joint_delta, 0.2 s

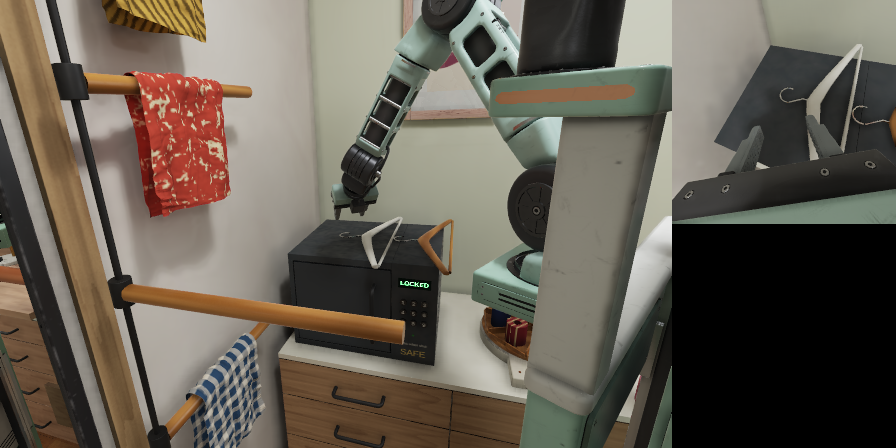R joints 21 34 23 121 61 -34 133, 778 -217 112, 61 -36 -70, -47 -88 5, 60. Torso joints 939. Camera 66 432 388, 73 -61 -30, -65 -76 -4

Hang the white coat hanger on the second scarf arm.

R557530550488525448499500
